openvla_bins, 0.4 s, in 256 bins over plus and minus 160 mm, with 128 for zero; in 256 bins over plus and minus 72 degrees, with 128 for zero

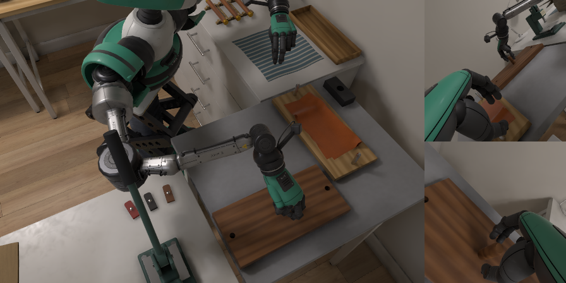R 189 163 902, 0 56 83, 62 65 -44, 42, tips 15 18 124, 24 75 125, 6 75 125, -10 40 66, -21 39 60. L 206 -269 1111, 3 90 43, -4 -43 90, 34, tips 15 -22 124, 23 -71 125, 6 -72 125, -10 -40 66, -22 -39 59. Base. Camera 1784, 0 -57 -82

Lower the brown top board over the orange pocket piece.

128 128 128 128 128 128 9 131 150 125 127 115 126 126 116 125 128 128 128 128 128 128 128 128 128 128 128 128 92 128 128 128 128 128 128 128 128 128 128 128 128 128 128 128 128 128 128
